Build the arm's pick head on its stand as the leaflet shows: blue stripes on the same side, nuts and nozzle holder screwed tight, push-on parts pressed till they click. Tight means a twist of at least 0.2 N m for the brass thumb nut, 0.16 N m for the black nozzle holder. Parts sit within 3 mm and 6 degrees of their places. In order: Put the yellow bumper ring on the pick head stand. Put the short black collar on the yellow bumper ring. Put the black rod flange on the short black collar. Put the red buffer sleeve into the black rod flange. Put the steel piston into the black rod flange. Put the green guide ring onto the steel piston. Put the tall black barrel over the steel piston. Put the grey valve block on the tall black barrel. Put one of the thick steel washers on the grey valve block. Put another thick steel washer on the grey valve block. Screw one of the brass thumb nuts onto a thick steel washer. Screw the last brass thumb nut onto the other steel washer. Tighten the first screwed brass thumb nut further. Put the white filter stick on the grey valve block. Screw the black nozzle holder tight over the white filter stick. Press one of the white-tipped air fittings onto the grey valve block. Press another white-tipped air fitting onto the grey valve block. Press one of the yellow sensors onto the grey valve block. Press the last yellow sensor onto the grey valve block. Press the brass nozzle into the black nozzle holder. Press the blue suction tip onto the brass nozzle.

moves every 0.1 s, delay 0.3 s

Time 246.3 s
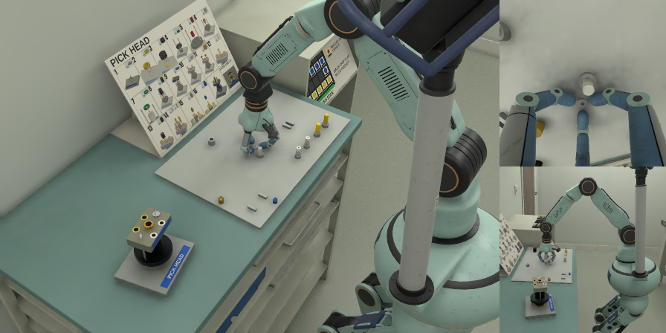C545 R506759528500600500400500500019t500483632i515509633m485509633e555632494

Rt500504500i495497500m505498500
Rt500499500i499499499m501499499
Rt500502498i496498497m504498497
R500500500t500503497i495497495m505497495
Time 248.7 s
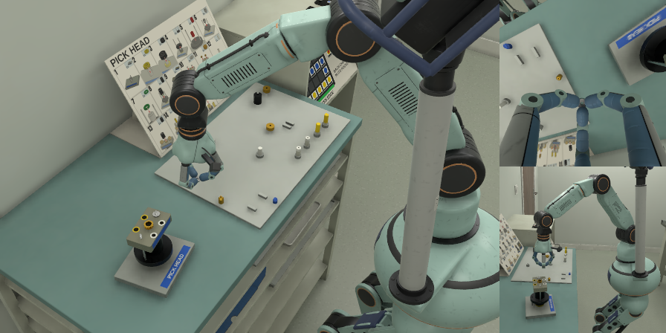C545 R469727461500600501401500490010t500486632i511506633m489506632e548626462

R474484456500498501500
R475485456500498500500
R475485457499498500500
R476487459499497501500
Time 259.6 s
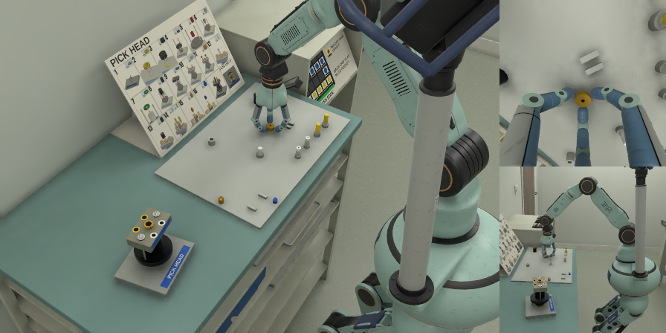C545 R517754547501600501502501400032t500476646i521512646m480512647e562631501

hold
Rt500504500i496498500m504497500
Rt500504500i496498500m504497500
Rt500504500i496498500m504498500
Rt500499500i499499499m501500499
Rt500503498i495497497m505497497
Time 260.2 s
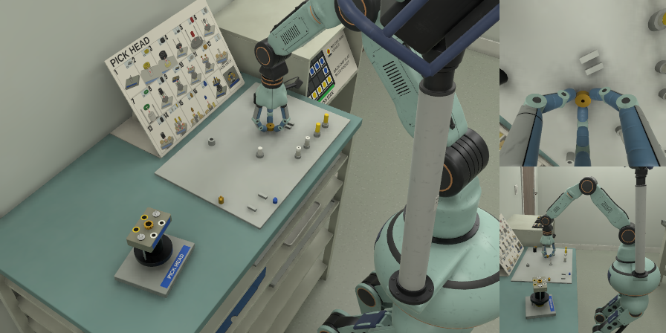C545 R517754547501600501502501400023t500480646i517510647m483509647e562631501

Rt500506497i491495495m509495495
Rt500509497i489494495m511494495
Rt500508497
R500496499
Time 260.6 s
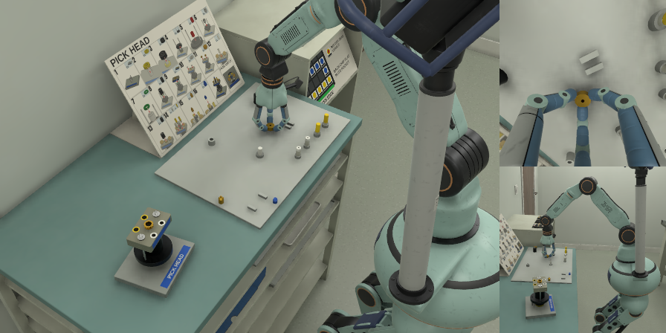C545 R517754547501600501502501400020t500481646i516509646m485508646e562631501

R499489498
R495485492500498500500
R489486481500493500500
R482488470500488500500
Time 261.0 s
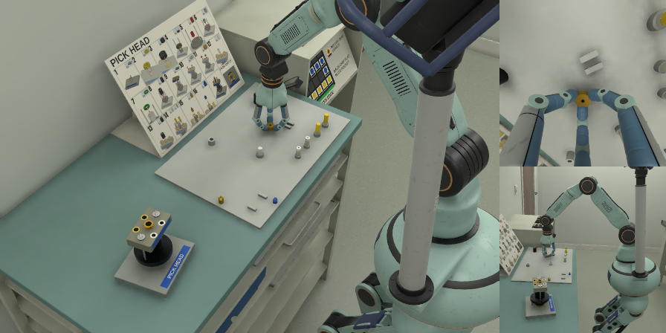C545 R517752547501600500502500400019t500482646i515509646m485508646e562630500

R476486462500485500500
R474486457499483500500
R474485456499483500500
R474486456500483500500
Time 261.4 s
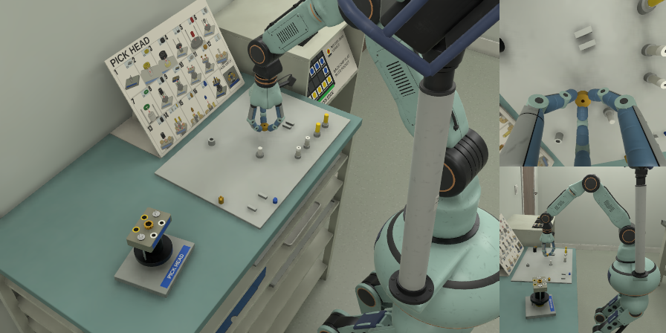C545 R510746535501600501518501402019t500482646i515509646m485508646e562626493

R473485456500483500500
R473486455499483500500
R473486456499483500500
R473486457499483500500
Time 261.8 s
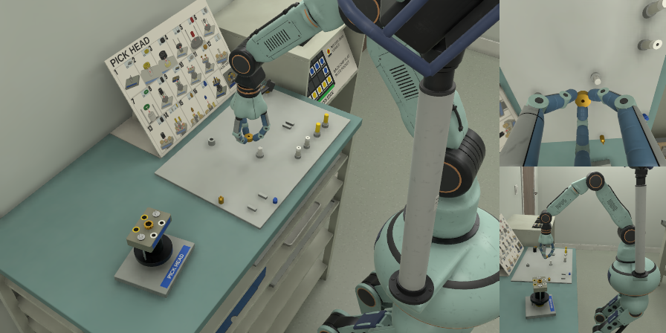C545 R499740516501600501543501410019t500482646i515509646m485508646e560623483

R473486457499483501500
R473486456499483501500
R474485455500483500500
R473485456500483500500
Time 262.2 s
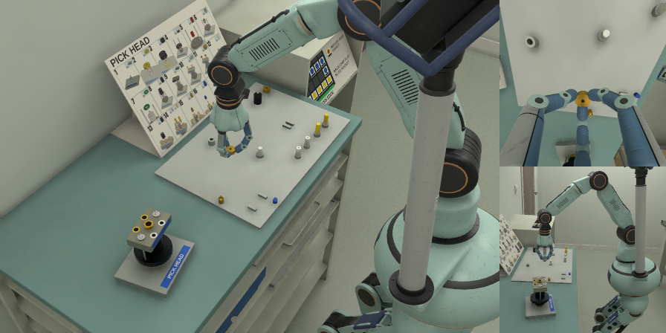C545 R487734496500600501564501423019t500482646i515509646m485508646e557622475

R473486457499483500500
R473486456499483500500
R474486457500483500500
R474486456500483500500
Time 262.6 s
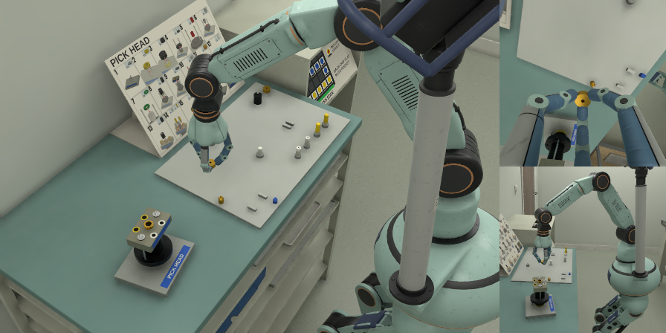C545 R476727477500600501582500443019t500482646i515509646m485508646e552623468

R473486456499484500500
R473486457499484500500
R474486457499483501500
R476487460499484501500
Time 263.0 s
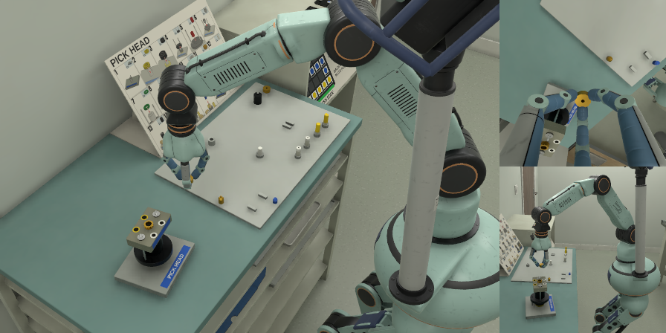C545 R464721457501600502594500465019t500482646i515509646m485508646e546627460

R481490468500487500500
R487496479500491500500
R492502488
R496506495
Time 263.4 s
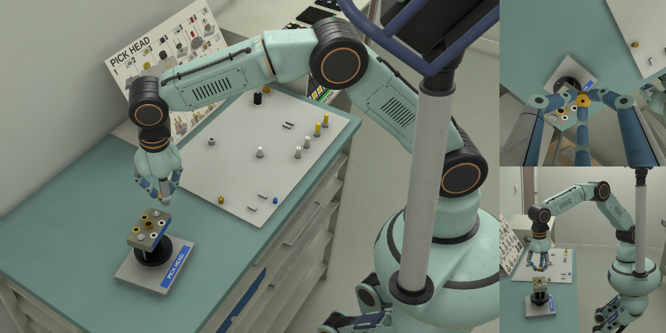C545 R455716442500600501599500486019t500482646i515509646m485508646e540632454

R499505499
R500503500
hold
hold
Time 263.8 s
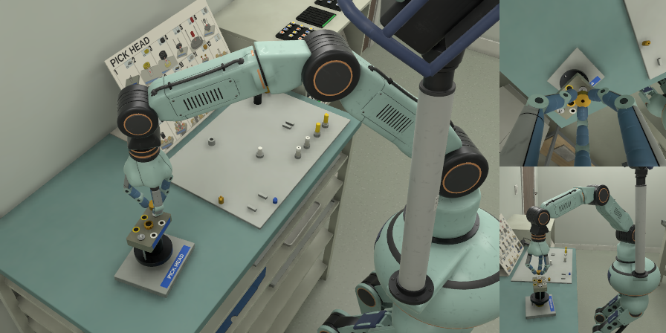C545 R452717437500600501600500491019t500482646i515509646m485508646e537637450

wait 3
R500500500500499500500
hold
hold
R501502500
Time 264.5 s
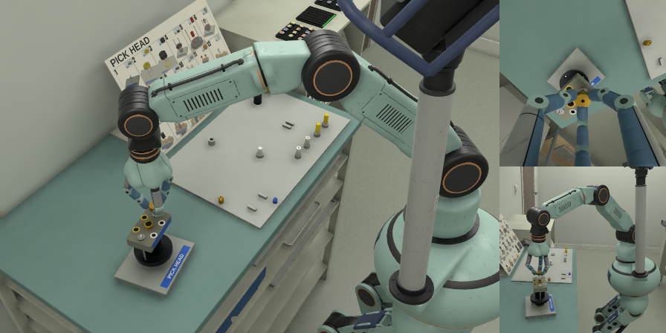C545 R452717437500600501600500492019t500482646i515509646m485508646e537637450

R501504500500500501500
R501504500
R500503500
R500503500
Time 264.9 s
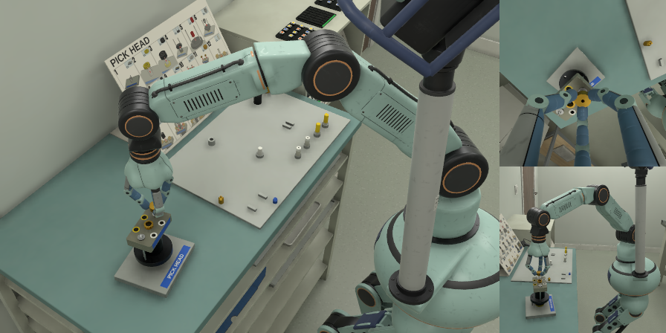C545 R452718437500600501600500492019t500482646i515509646m485508646e537637450

R500503500
R500503500
hold
R500501500
